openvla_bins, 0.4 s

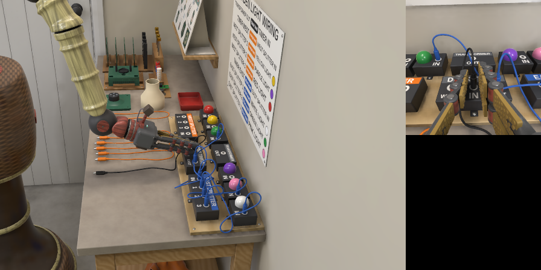R -39 34 1418, 91 26 31, 15 49 -86, 18. Base. Camera 831, 5 -86 -51

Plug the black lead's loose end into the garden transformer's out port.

125 127 127 128 128 128 36 128 128 128
